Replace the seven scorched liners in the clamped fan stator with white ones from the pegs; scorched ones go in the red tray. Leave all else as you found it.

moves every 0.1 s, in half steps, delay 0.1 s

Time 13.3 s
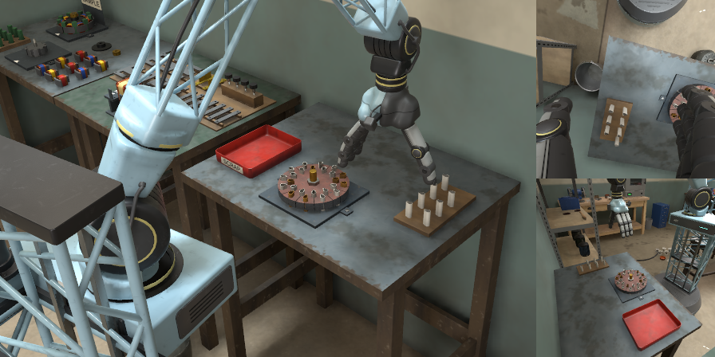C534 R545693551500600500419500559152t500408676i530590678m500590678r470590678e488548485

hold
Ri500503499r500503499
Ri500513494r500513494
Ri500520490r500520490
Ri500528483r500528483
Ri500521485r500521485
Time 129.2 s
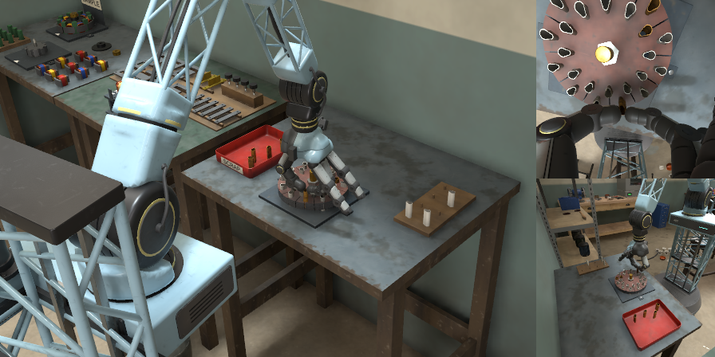C534 R504734589500600500583500445004t500482658i530622659m500509660r470618662e471565539

Ri500492506m500466471r500494504
Rt500525483i500492506m500465470r500493505
R501500498i500492505r500492505
R501498498i500492505r500492505
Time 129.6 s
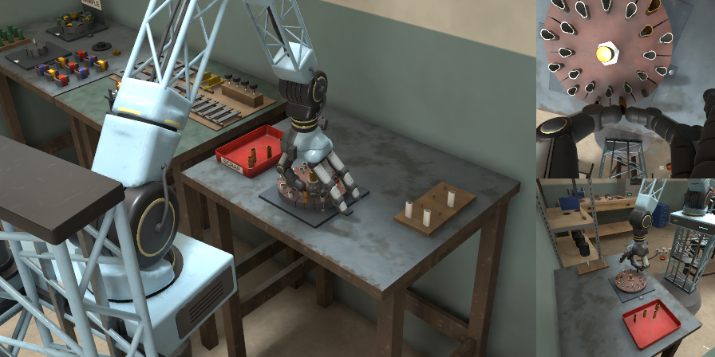C534 R504734589500600500583500445003t500483659i530612667m500510661r470612667e471565539

R501496498i500492505r500492505
R501494498i500492505m500464469r500492504
R502492499i500492505r500494503
R502490499
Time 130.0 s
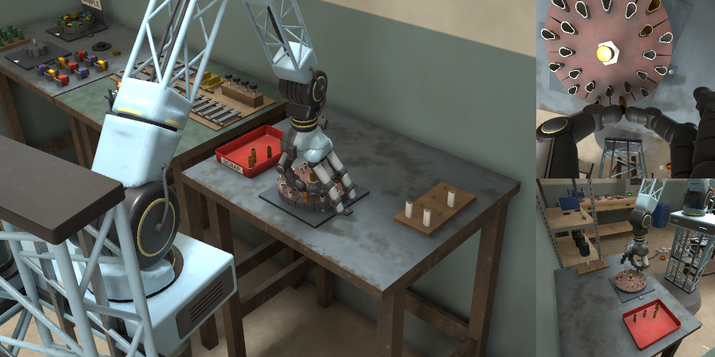C534 R504734589500600500583500445003t500483659i530602673m500509662r470601673e471565539

R500488500i500496502m500465467r500495502
R500486500
R500482500
R501478498
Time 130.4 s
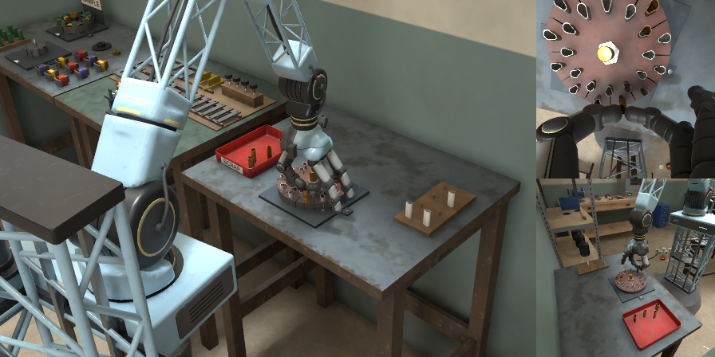C534 R504732589500600500583500445002t500483660i530597676m500509662r470596676e470564539

R501470498i500498500r500499501
R499468502
R496474520t500525480m500466470
R492482541500498500500t500524483i500499500m500471477r500499500
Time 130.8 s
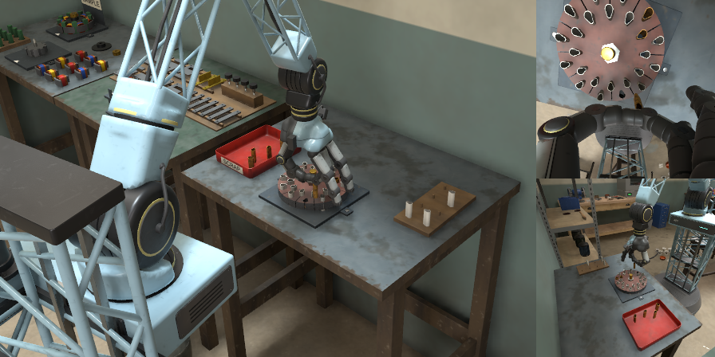C534 R504726589500600500583500445000t500486658i530595676m500503656r470595676e468561535

R485492573
R485498579500496500500
R490502547
hold
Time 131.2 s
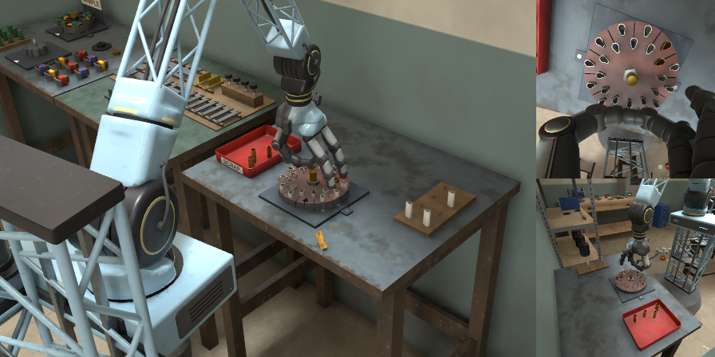C534 R502724603500600500585500447000t500487658i530594676m500503657r470594676e465563540

hold
R500500500500500500500t500520485i500495503m500474480r500494502
Rt500517488i500492503m500478484r500491503
R501500496t500514489m500482486r500493503
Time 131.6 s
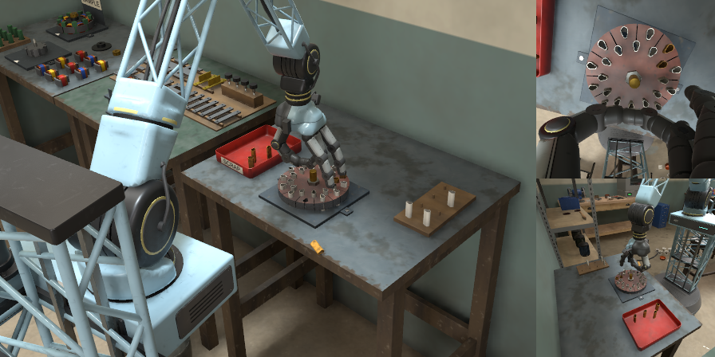C534 R502725603500600500585500447000t500487658i530592677m500503657r470591677e465564541

R503500484500506500500t500504495i500507497m500495494r500508497
R504500466500512500500t500486498i500524488m500518501r500520491
R508500438500520500500t500475500i500527486m500533504r500525487
R512500410500530500500t500475501i500520488m500532505r500527483
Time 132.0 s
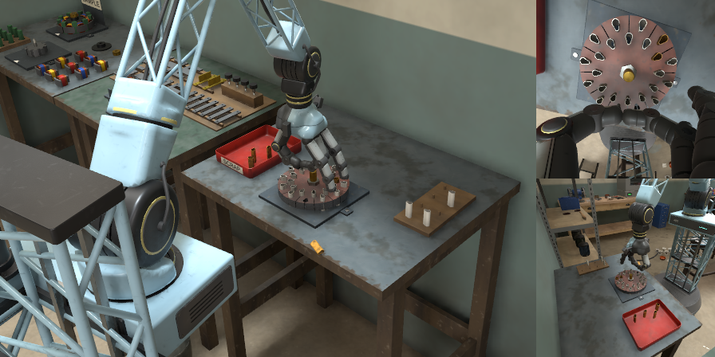C534 R502725598500600500581500442006t500481656i530602672m500511656r470601673e465563540

R516500390500538500500t500484502i500515490m500520503
R515500379500542500500t500493501i500511491m500507501r500511491
R515502377500542500500t500498500
R516510382500540500500t500500501i500503497m500499500r500502498
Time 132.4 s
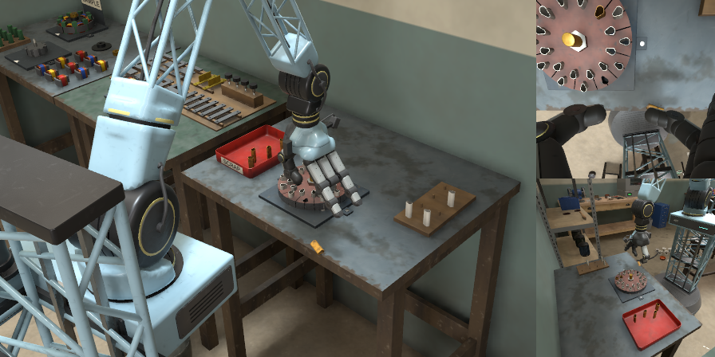C534 R505725574500600500561500421052t500461658i530621660m500536660r470622659e465556531

R513528400499534502500t500501500i500503497r500504496
R510544424498524501500i500503497
R507550456498514499500t500501500i500503497m500499500
R502550480498508499500t500501500i500503497
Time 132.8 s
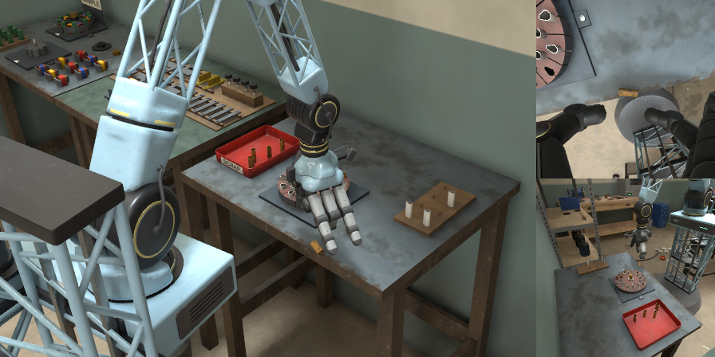C534 R508731555500600500542500409050t500462658i530619662m500536660r470622660e471555526

R500542494t500501500i500503497m500499500
R501532498t500502500i500506494m500499500
R500520500t500501500
R500512500
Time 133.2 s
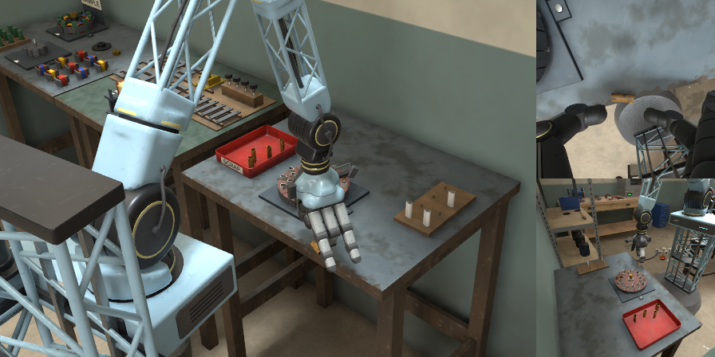C534 R508740553500600500540500408048t500463658i530618663m500535660r470622660e477561530

hold
hold
R500502500
R500512500
R499520502500502500500
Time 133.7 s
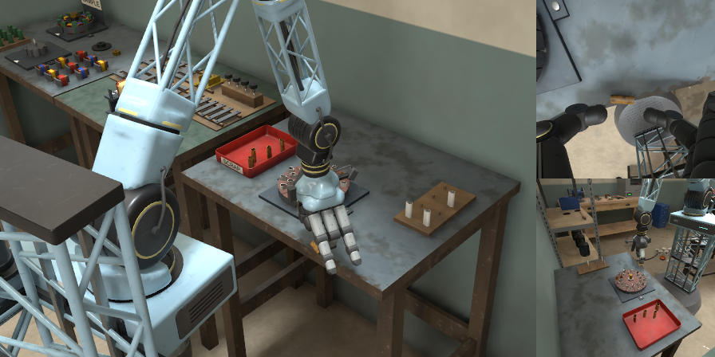C534 R508741553500600500540500408048t500463658i530619662m500534660r470622660e478562531

R501524502
R501524502502502501500
R500522500
R501518498500502500500
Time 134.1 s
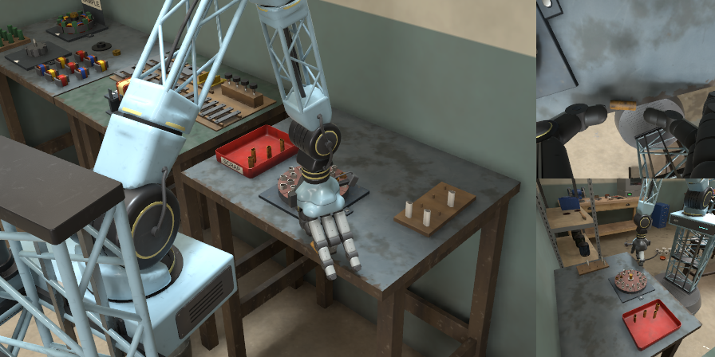C534 R508746554500600500539500408048t500463658i530619662m500534660r470622660e481565533

R500512500
R499506502
R500502500
hold
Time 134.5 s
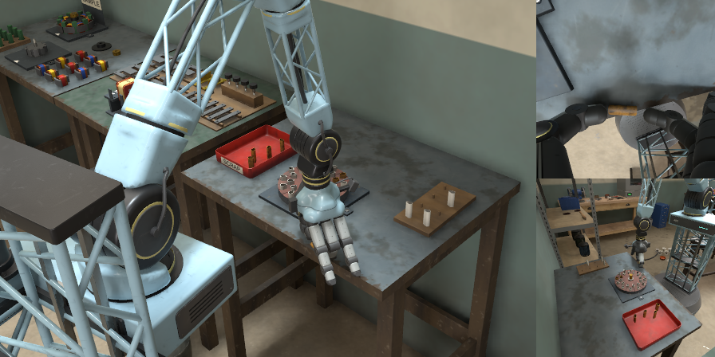C534 R508749554500600500538500408048t500463658i530619662m500534660r470622660e483568535

hold
Rt500503500m500497500r500503497
Rt500504500m500495500
Rm500495500
Rt500503500m500495500
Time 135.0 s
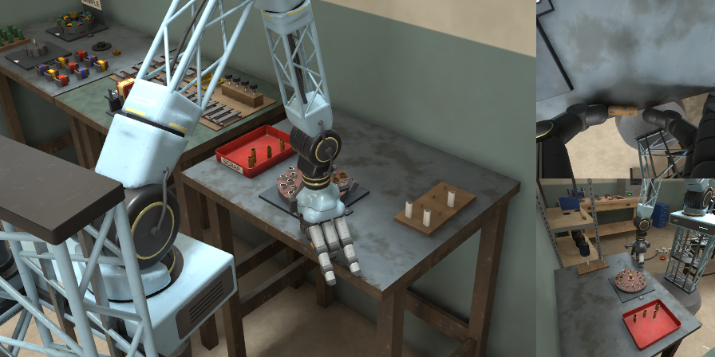C534 R508749554500600500538500408043t500465658i530619662m500532660r470621660e483568535

Rt500505500m500495500
Rt500505500m500495500
Rt500505500m500495500
Rt500500499m500498499
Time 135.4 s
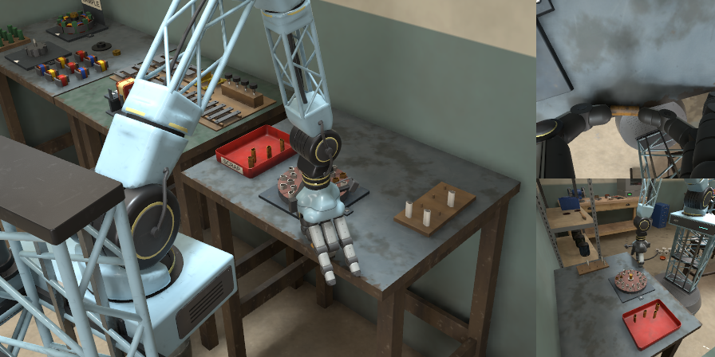C534 R508749554500600500538500408034t500470658i530619662m500527660r470621660e483568535

Rt500501499i500503497m500495498r500501499
Ri500501499r500499500
R500502500t500503499i500501499m500495498r500499501
Ri500501499
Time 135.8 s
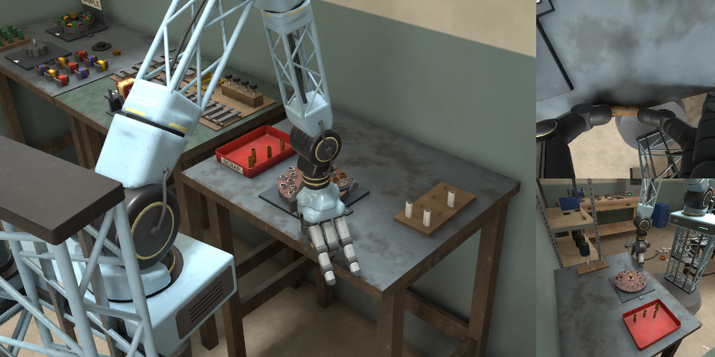C534 R508749554500600500538500408033t500470658i530617663m500526660r470619662e483568535

Rr500501499
Ri500502498m500495499
hold
Rr500498501
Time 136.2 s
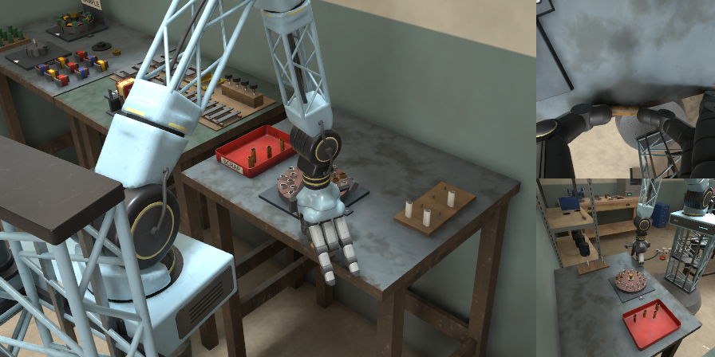C534 R508749554500600500538500408032t500470658i530614666m500525660r470618663e483568535

Ri500504497r500497502
Rr500496503
hold
hold
R500500500
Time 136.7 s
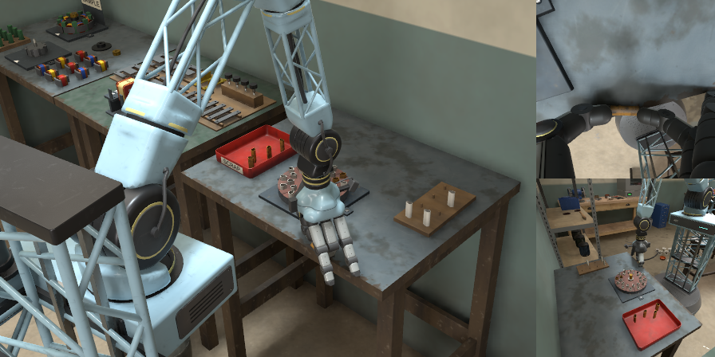C534 R508749554500600500538500408032t500470658i530616665m500525660r470614666e483568535

R502498501
R504496501
R507496504t500505498m500494498r500498501
R510496507i500499500
